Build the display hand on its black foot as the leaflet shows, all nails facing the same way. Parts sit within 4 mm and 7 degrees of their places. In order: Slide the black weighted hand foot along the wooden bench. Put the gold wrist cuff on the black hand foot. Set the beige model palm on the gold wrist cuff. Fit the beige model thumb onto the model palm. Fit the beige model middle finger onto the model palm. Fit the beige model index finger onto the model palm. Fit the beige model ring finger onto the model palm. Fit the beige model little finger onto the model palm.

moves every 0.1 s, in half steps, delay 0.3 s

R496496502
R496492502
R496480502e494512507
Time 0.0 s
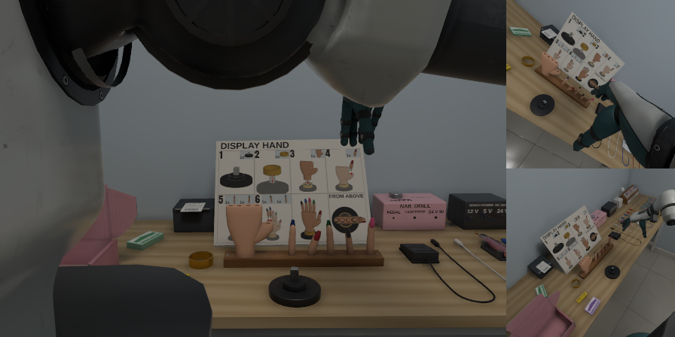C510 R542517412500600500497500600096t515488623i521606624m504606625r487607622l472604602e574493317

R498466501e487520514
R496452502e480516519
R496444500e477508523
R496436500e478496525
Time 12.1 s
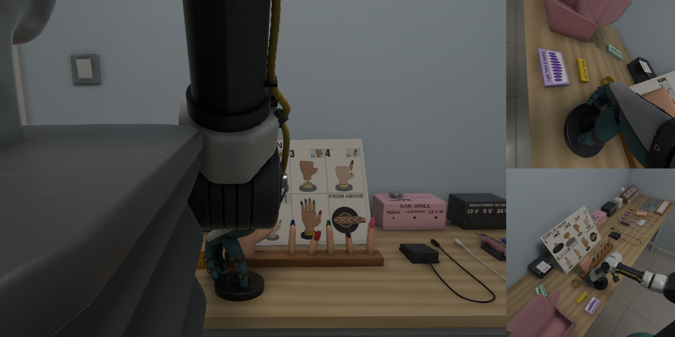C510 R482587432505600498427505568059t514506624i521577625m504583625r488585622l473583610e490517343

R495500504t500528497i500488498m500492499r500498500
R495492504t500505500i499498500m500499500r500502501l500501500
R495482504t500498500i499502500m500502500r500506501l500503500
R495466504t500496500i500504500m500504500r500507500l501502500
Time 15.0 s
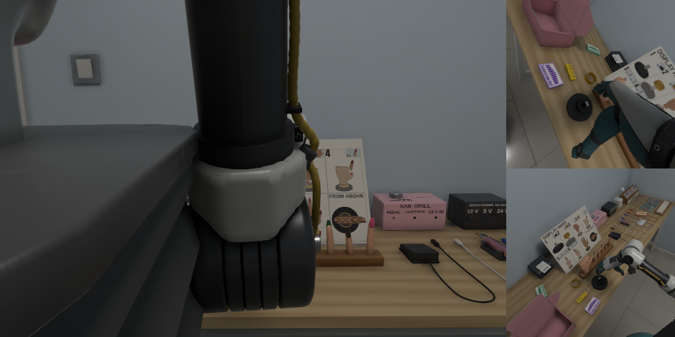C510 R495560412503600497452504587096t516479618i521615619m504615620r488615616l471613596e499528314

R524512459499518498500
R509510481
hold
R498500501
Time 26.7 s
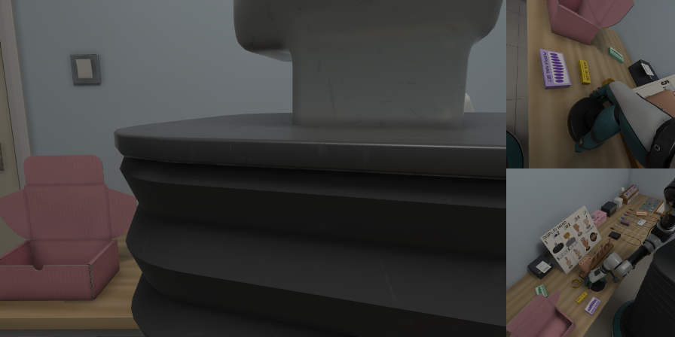C510 R480589433501600499425501566096t511486622i521595627m504602626r488599622l472600605e566520381

Rt503493496i500512495r500511496l500507495
Rt502498498i500507496m500505497l500504497
Rt501502501i500504498
Rt501502501i500503499
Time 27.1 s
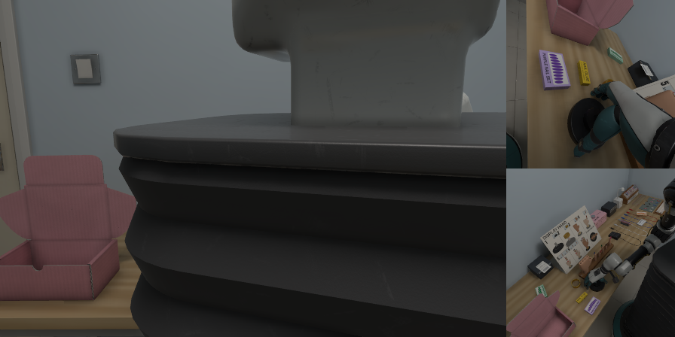C510 R480589433500600500425500566096t513476618i521607622m504611623r488612618l472608599e566520381

Rt501503500
hold
R497496500
R497490500
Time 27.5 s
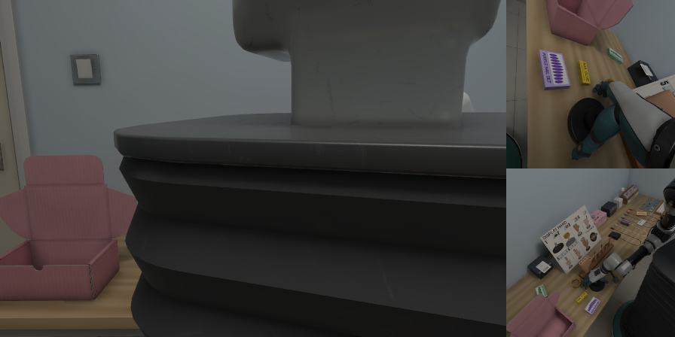C510 R480589433500600500425500566096t515479618i521614620m503615621r487615617l472611598e566520381

R497482500
R499472499
R497462503500492497500t500503503i500493504m501495503r500495503l500493505
R496456510500482492500
R493452519500470486500t500505503i500493504m500495503r500495503
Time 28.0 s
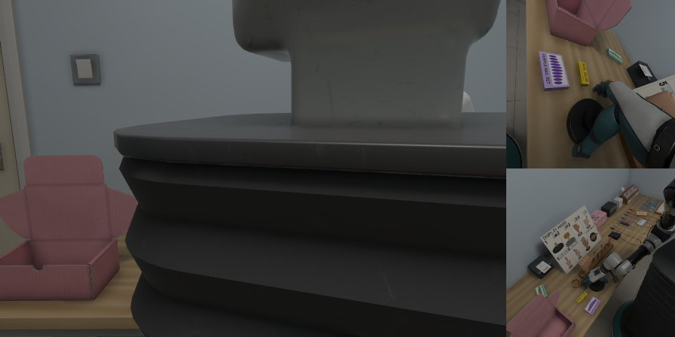C510 R480587433500600500425500566096t515480618i521614620m503615621r487615617l472611598e567519382

R491448524498460484500t500506502i500497501r500496502
R489444529497450483500t500508503i500495502m500498501
R488442530497446483500t500503501i500499500m500497501r500498501
R488438530495444485500t500504501i500497501
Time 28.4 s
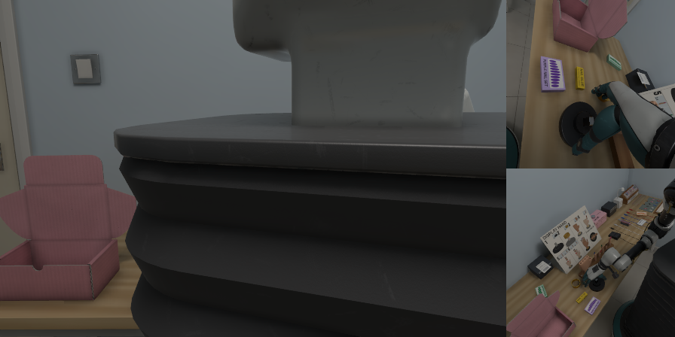C510 R479578436506600500416505555096t515484621i521607624m504610624r488610620l472604602e570516394

R487434529494444486500t500513503i500494502m500494502
R487434529493442487500t500499500i500502500m500499501
R485442527491442492500t500496499
R484454529490442493500
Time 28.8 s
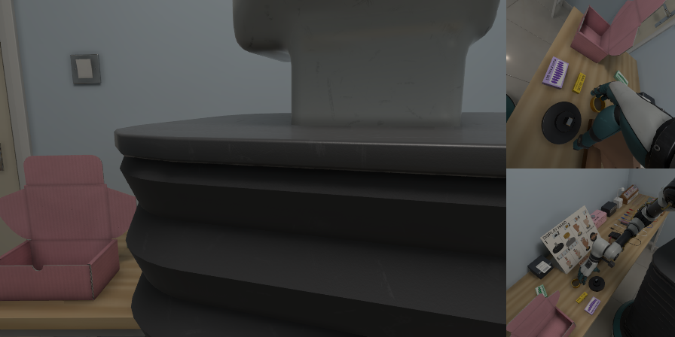C510 R478567442517599503403516519096t515490623i521604625m504607625r488607621l472604602e570501421

R482468530490442496500
R481480529489440500500
R479484527487440502500
R478484526487438505500
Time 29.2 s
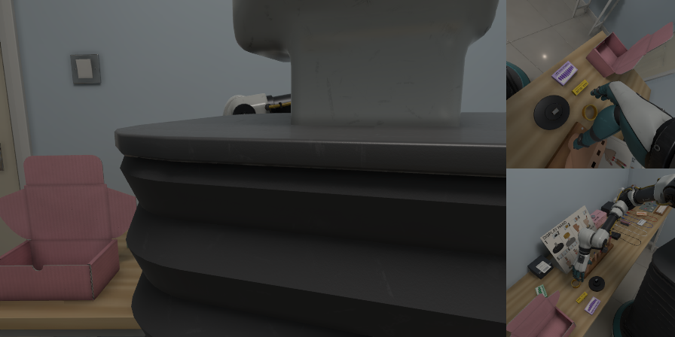C510 R476556448521598505405522478096t515489623i521604625m504606626r488607621l472604602e563485440

R477482525487438507500
R477480525489440512500
R475478523489440514500
R476482522488444516500
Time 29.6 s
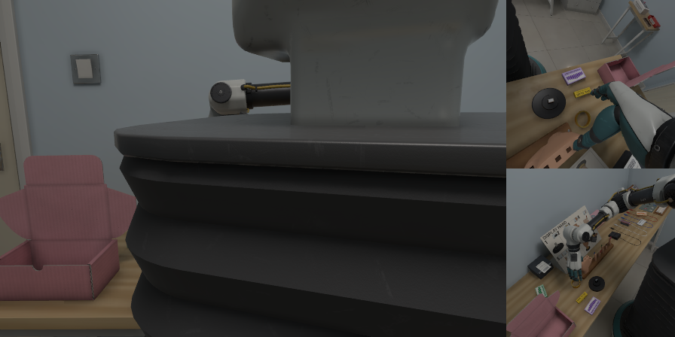C510 R472553454517598506422517439096t515488623i521604625m504606626r488607621l472604602e552492440

R479492519490452516500
R483512515493464513500
R489536509497478509500
R496556502500490503500
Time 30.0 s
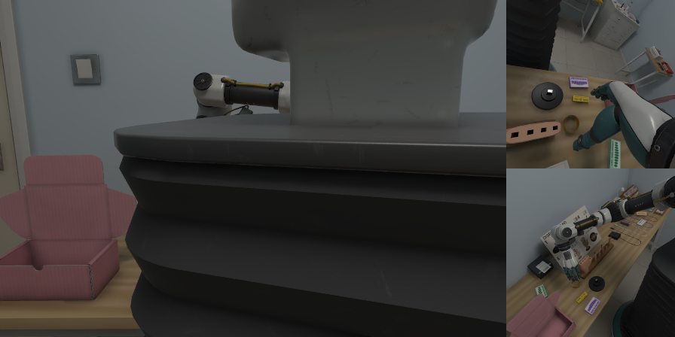C510 R466550459505600502451504413096t515488623i521604625m504606626r488607621l472604602e538497439

R500568500
R501570499
R500570497
R500560497
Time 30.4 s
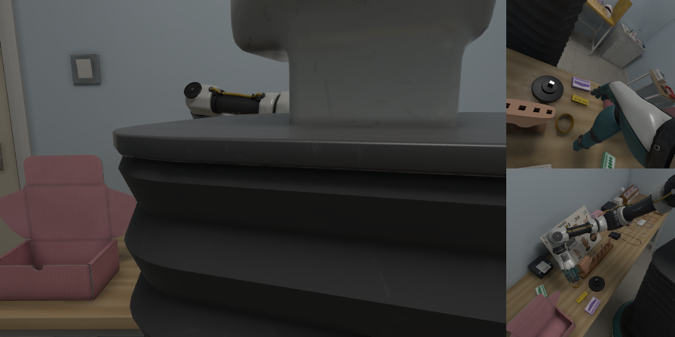C510 R464559461500600500464500407096t515488623i521604625m504606626r488607621l472604602e530503435

R500550497
R501534499
R500520497
R501510499
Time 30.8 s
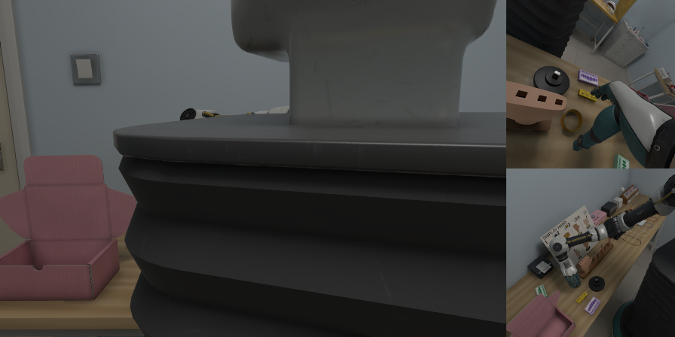C510 R464572461500600500464500407096t515488623i521604625m504606626r488607621l472604602e523507430

hold
hold
hold
hold
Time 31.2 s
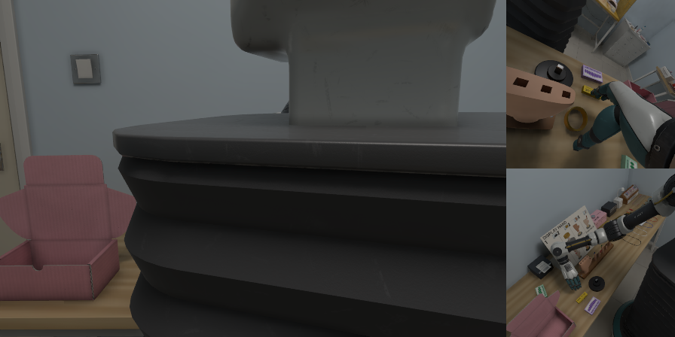C510 R464577461500600500464500407096t515488623i521604625m504606626r488607621l472604602e522508429

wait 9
Ri501502499r500489501l500498501
Ri502502499m501501499r500458495l501478507
Ri503502499m502501499r502436467l505446496
Rr502447447l507438469
Rr502475452l506459455
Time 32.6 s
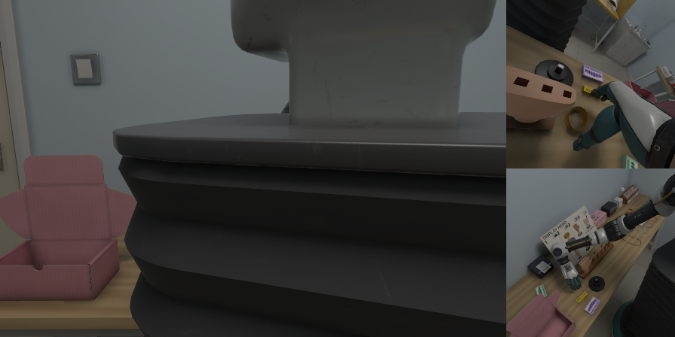C510 R464577461500600500464500407096t515488623i522603625m504606626r487592623l472599605e522508429

Rl502487462
Rl500499484
Rr500500498l501500496
Rl501500498
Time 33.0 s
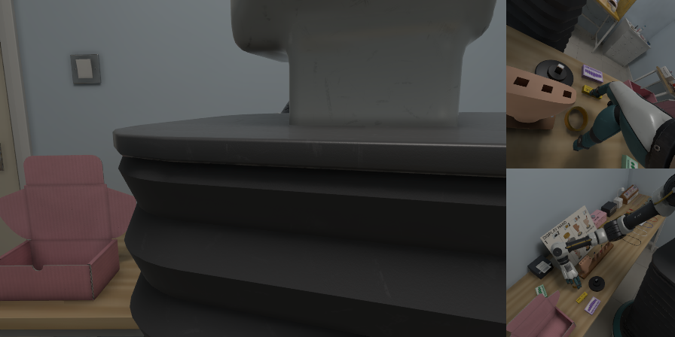C510 R464577461500600500464500407096t515488623i523602626m506607625r490540569l479538567e522508429

Rr500500499
hold
Rl500500499
hold
hold
Rl500501499
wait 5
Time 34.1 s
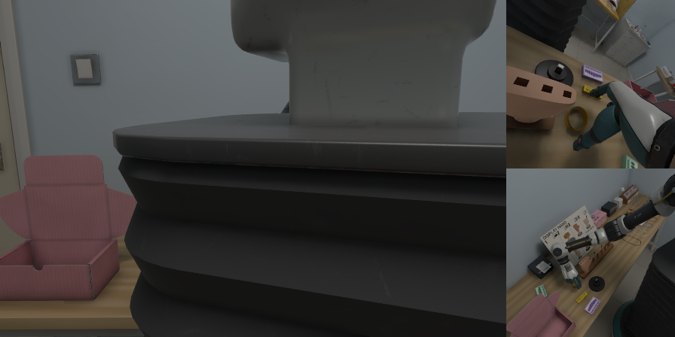C510 R464577461500600500464500407096t515488623i524602625m506607625r490540566l478539560e522508429

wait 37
R504502498t500512502i500495500m500492501
R507510498499498501500t500515502i500490500m500487501
R508524500t500509501m500487500
R506534500t499504500m500490500
R506536500t499503500m500495500
R503532497t500502500i500501500m500499500
R501522499t500507500i500498500m500498499r500501498l501500498
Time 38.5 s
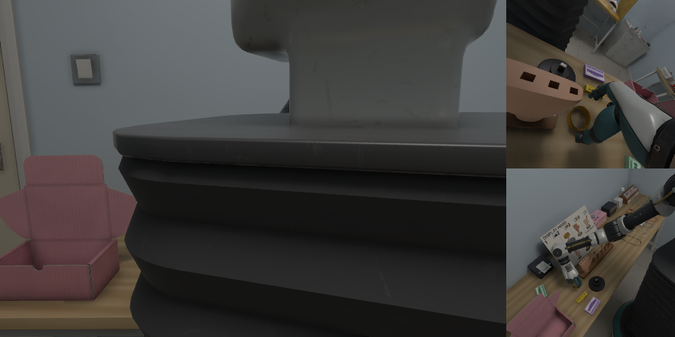C510 R466581461500600499465499406077t516500625i523592626m506594625r490540566l478539560e519508429

R500512497t500501500i500499500m500499500r500501500l501500500
Rt500505500i500497500m500496500r500500499l500500499
Rt500498500i500499500m500501501r500500501l500500501
hold
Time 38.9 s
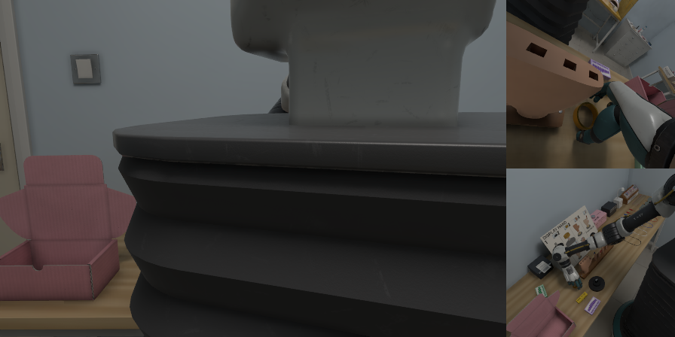C510 R466587462500600499465499406071t515505625i523591626m506590625r490540565l479539559e515508428

Rt500503500i500496500m501495500
Rt500503500m500495500
Ri500496500
Rt500503500i500496500m500495500
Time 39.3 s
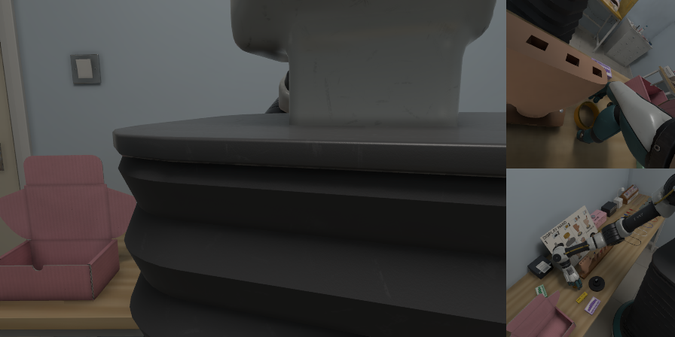C510 R466588462500600499465499406070t515505625i523589626m506589626r490540566l479539560e514508428

Ri500496500m500495500
Rt500503500i500496500m500495500
Rt500503500i500495500m500494500
Rt500503500i500495500m500498500
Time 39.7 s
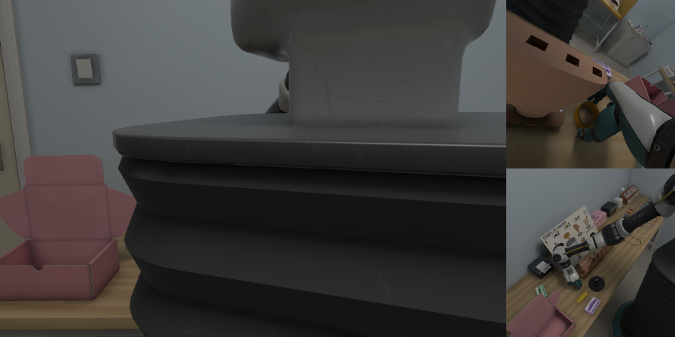C510 R466588462500600499465499406059t515509625i523584626m506582626r490540566l479539560e514508428

Rt500499500i500495500m500500499
Ri500495500
Ri500499500m500499500
Rt500506500i500499500m500496500r500500499l500500499
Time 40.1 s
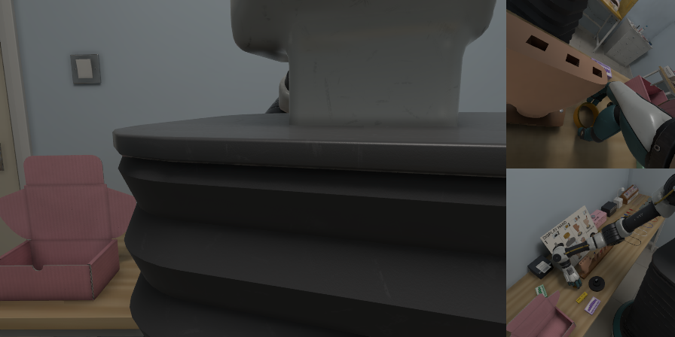C510 R466588462500600499465499406055t515509625i523578626m506580625r490540566l479539560e514508428

Rt501512499i500498499m500494499r500500497l500500497
Rt501514499i500496499m500494499l501500497
Rt501512499i500495499r500500497
Rt500512499i499493500m500492499r500500497l501501497
hold
Rm500492498r500500497
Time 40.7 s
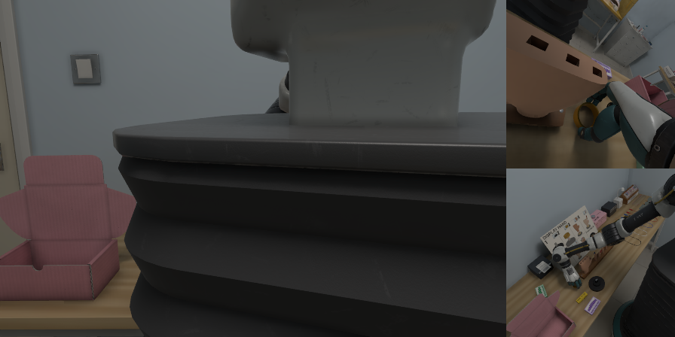C510 R466588462500600499465499406052t516511625i524577625m506579625r490540563l479539557e514508428

Rr500501497l500500498
hold
R501492499i500495499r500501497l500501498
R501486499
R503476497
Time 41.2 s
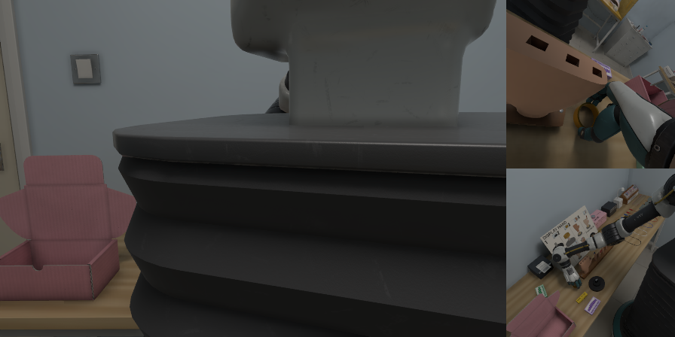C510 R466588462500600499465499406052t515510625i523576626m506578625r490541559l479540554e514508428

R501466496m500494499r500501499l500501498
R501454499
R501444499
R500432497i499495499r500501499
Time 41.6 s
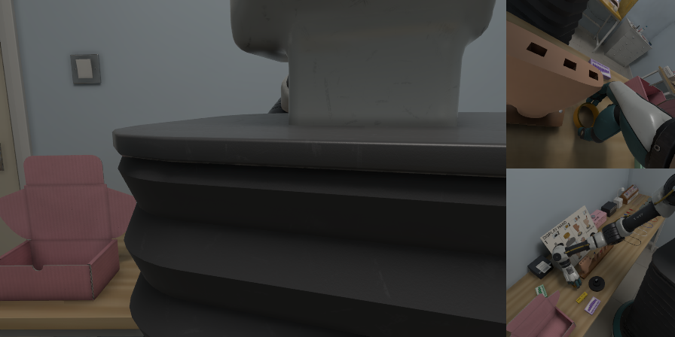C510 R466585462500600500465499406052t515510625i524576625m506578625r490541557l478541552e518508428

R501422496
R500416497
R503412497500500500500
R501410499
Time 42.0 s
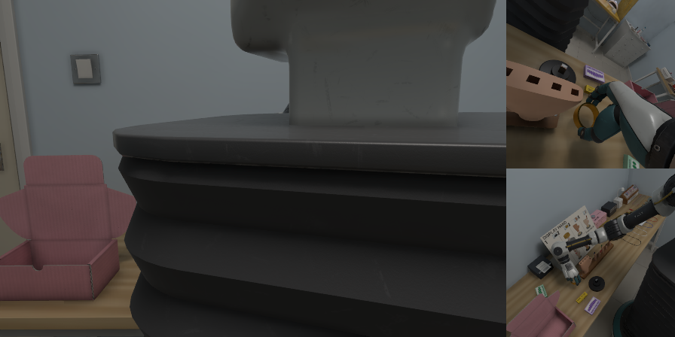C510 R466574462500600500465500406052t515510625i524576625m506578626r490542556l478542551e526506431

R501412499
R500412497
R500416497
R500430497
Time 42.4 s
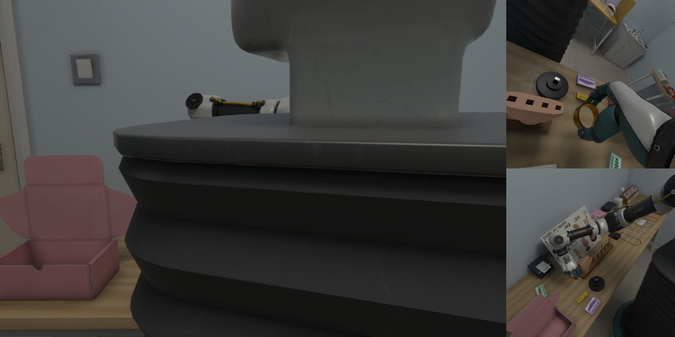C510 R466557462500600500465500406052t515510624i524576625m506578626r490543556l478542550e534500438

R500446497
hold
R499492499
hold
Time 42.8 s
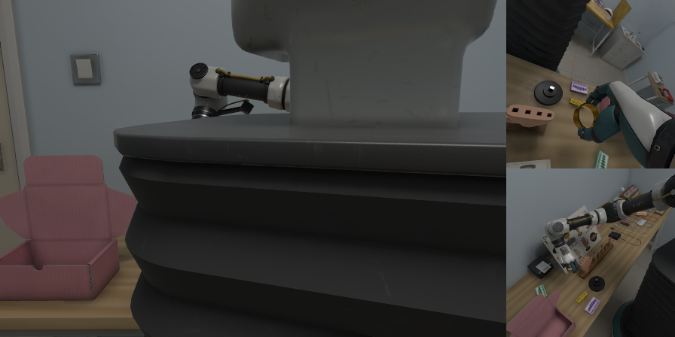C510 R466542461500600500465500406052t515510624i524576625m506578626r490543556l478542550e538492443

hold
hold
B499499501
B494498502
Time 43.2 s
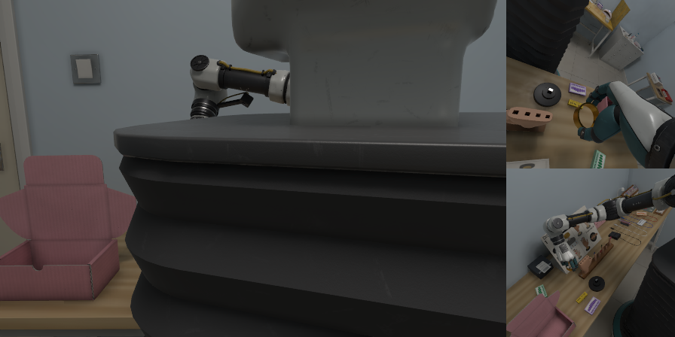C510 R466540462500600500465500406052t515510624i524576625m506578626r490543556l478542550e538492443

R501498499 B488496504
B481493507
B475490509
B470488511
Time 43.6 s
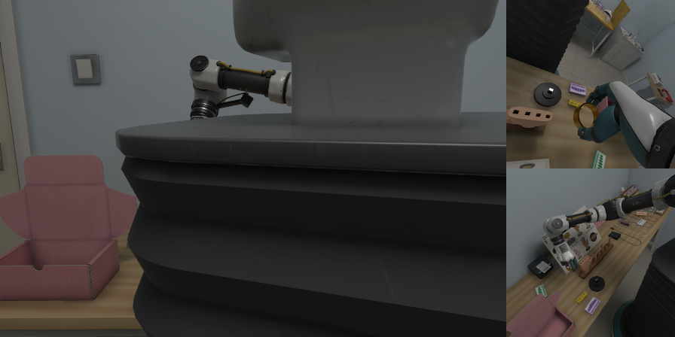C510 R467541461500600500465500406052t515510624i524576625m506578626r490543556l478542550e540492443

B466486513
B462484514
B457483516
B455482517
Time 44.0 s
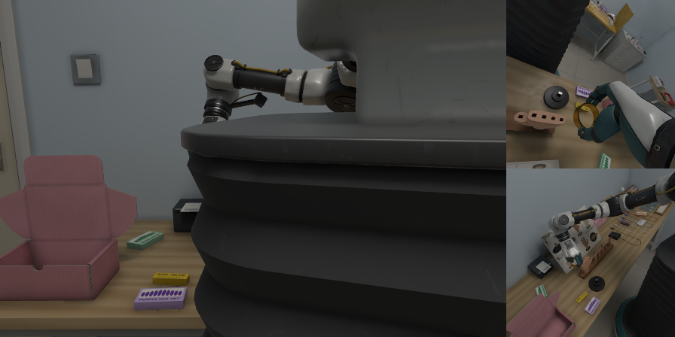C510 R478540460500600500469500405052t515510624i524576625m506578626r490543556l478542550e550492444

B454481517
B452480517
B451480518
B451481518
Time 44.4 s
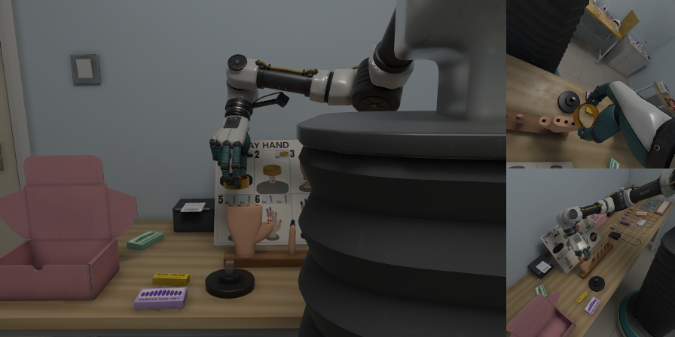C510 R492540458500600500473500404052t515510624i524576625m506578626r490543556l478542550e565492447

B453481518
B455482517
B458483516
B462485514
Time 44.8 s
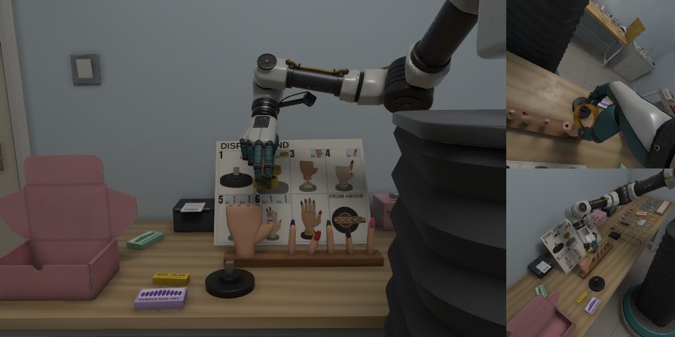C510 R508540458500600500479500402052t515510624i524576625m506578626r490543556l478542550e582492450

B466486513
B471488511
B476490509
B482493506
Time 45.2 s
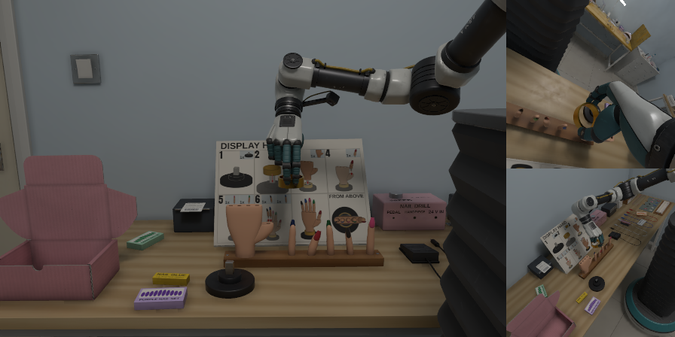C510 R522540458499600500483500401052t515510624i524576625m506578626r490543556l478542550e595492453

B488496504
hold
hold
hold
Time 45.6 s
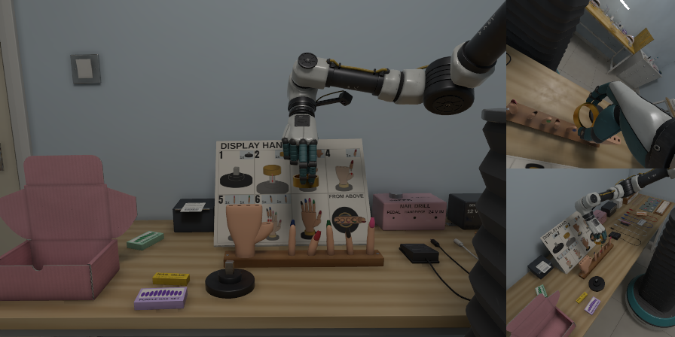C510 R528540458499600500485500401052t515510624i524576625m506578626r490543556l478542550e602492455

hold
hold
hold
hold
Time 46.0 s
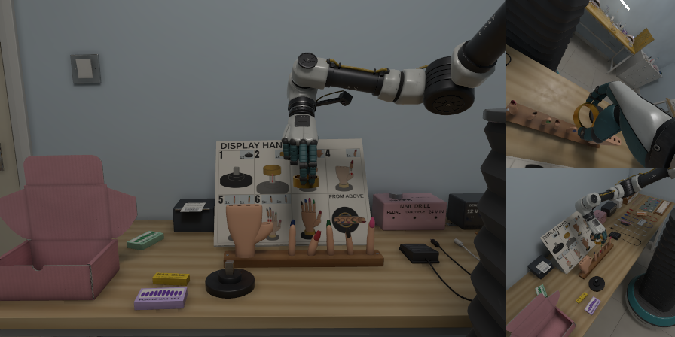C510 R527540458500600500485500401052t515510624i524576625m506578626r490543556l478542550e602492455

hold
hold
R501492497
R501486497
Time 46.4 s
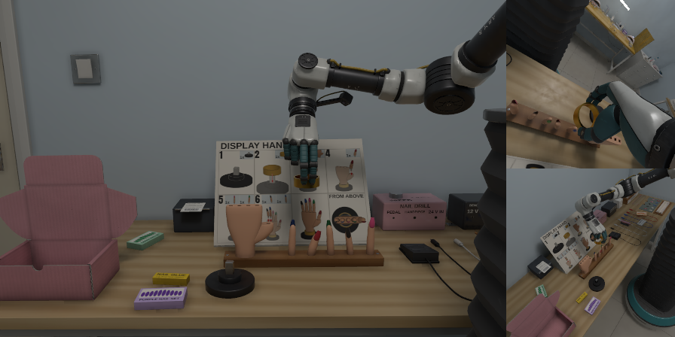C510 R528540458500600500485500401052t515510624i524576625m506578626r490543556l478542550e602492455

R498480497
R494478495500504500500
R479492487500510500500
R464514479500518500500t502513499m500493498
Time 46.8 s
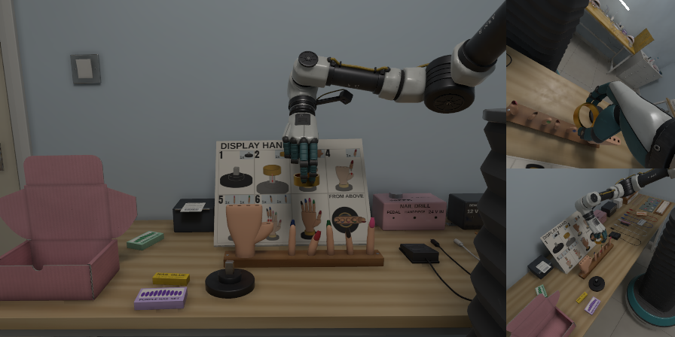C510 R528539458500600500485500401052t515510624i524576625m506578626r490543556l478542550e602491456

R443540466500528500500
R429556459500534500500
R421566455500538500500
R416570451501540502500
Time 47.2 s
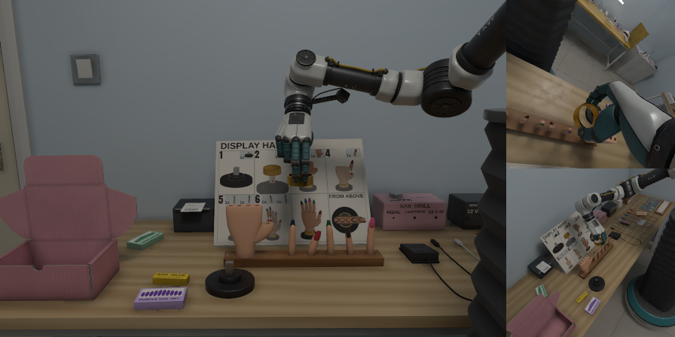C510 R521541454500600499474499404052t516510625i524576625m506578625r490543556l478542550e598496451

R416570451501542502500t499513499
R416570451501542502500
R417566452503542501500
R418560454503540501500
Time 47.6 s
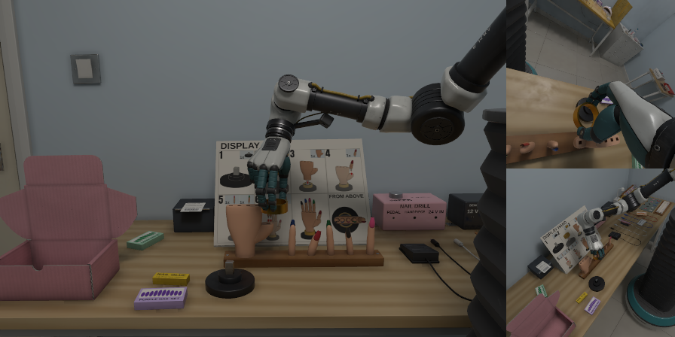C510 R504556445500600499448499414052t516510625i524576625m506578625r490543556l478542550e586509436

R425550457501538502500
R436538463501532502500
R456526474501524502500
R472514483501514502500
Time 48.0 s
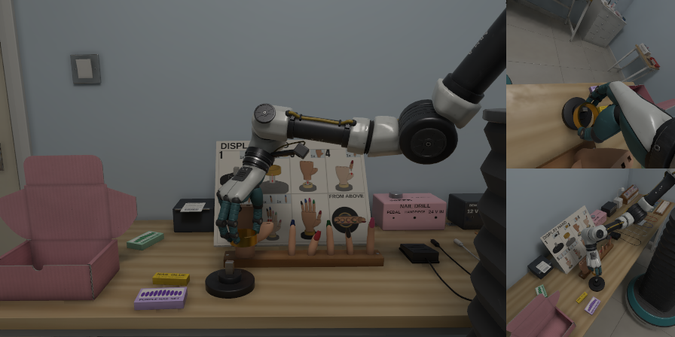C510 R488568436500600499427499432052t515510625i524576625m506578625r490543556l478542550e575514421

R487504492501506502500
hold
hold
hold
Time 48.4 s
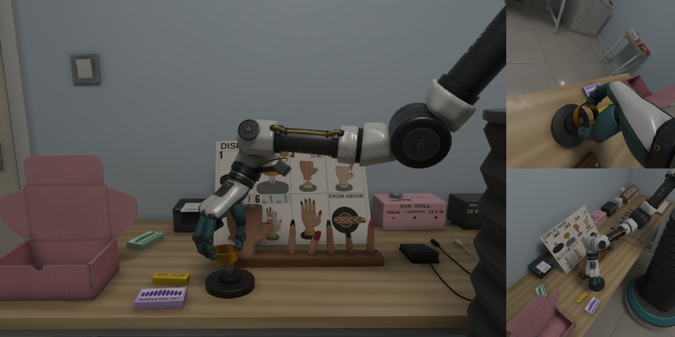C510 R481573433500600499420499441052t515510625i524576625m506578625r490543556l478542550e570514416

R506496498
R509496499
R514496500
R518496502502502499500
R516496502
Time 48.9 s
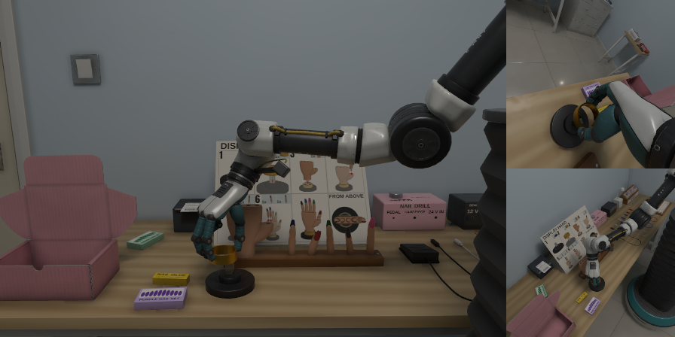C510 R481573433499600500420499441052t515510625i524576625m506578625r490543556l478542550e571514416

R510496500
R506498498
hold
R502496499
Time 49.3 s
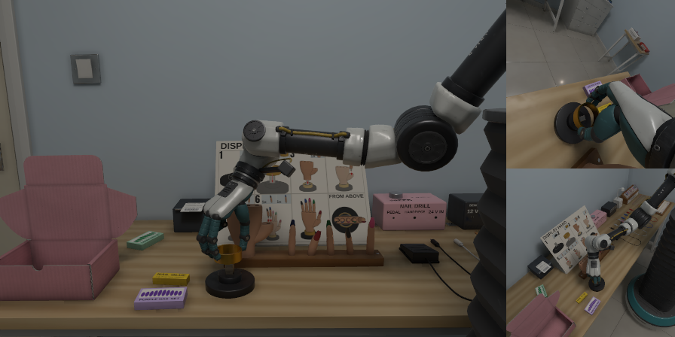C510 R484573433500600500419500441052t515510625i524576625m506578625r490543556l478542550e573515417

hold
hold
R501500497501500502500
R501506497
R502518496
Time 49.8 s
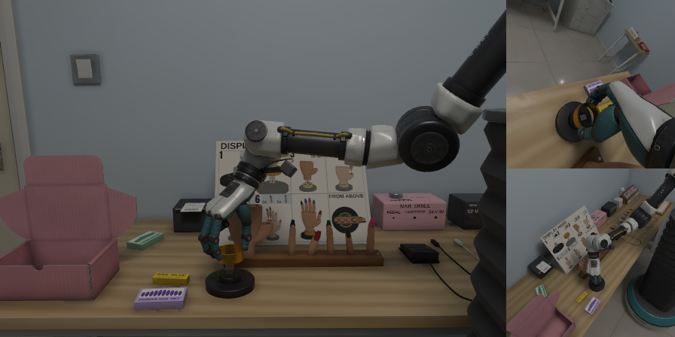C510 R484573433500600500419500441052t515510625i524576625m506578625r490543556l478542550e574515417

R502524499
R502530499
R502530499
R501526497
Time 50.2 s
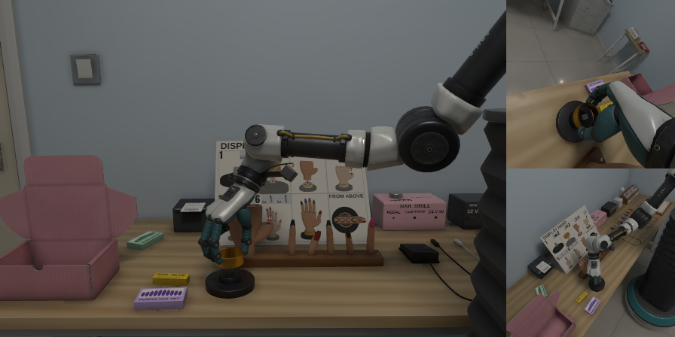C510 R484576433499600500419500441052t515510625i524576625m506578625r490543556l478542550e573515416

R501518497
R501512497
R502508499
R502502499
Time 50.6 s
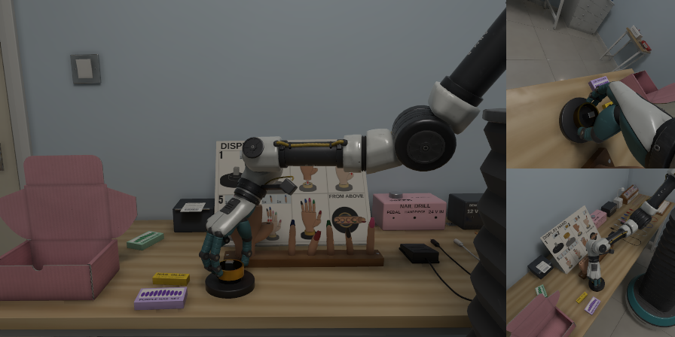C510 R484582433499600500419500441052t515510625i524576625m506578625r490543556l478542550e571515415

hold
hold
Rt500509500i499496500m501495499
Rt500503500i500499500m500498500
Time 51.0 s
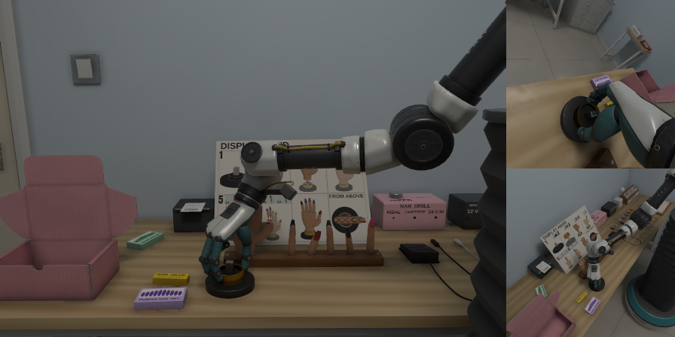C510 R484584434499600500419500441052t515510625i524576625m506578625r490543556l478542550e570515415

Rt500499500i500501500m500501500
Rt500497500i500503500m500503500
Rt500495500i500505500m500505500
Rt500494500i500510500m500509500r500500503l500498504
Rt500498500i500508500m500507500r500499504l500499503
Rt500501500m500504500r500498507l501498506
R501494497r500499504l500499503
R501490497r499501504l500500502
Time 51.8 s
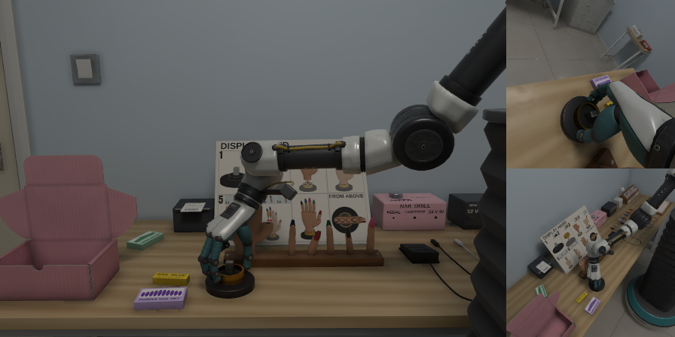C510 R484584434499600500419500441068t515504625i524586625m506587625r490542558l478540553e571515415

R501484497r500500502l500500502
R503472498r500500502
R503458498
R502442499500498500500r500499501l501500502
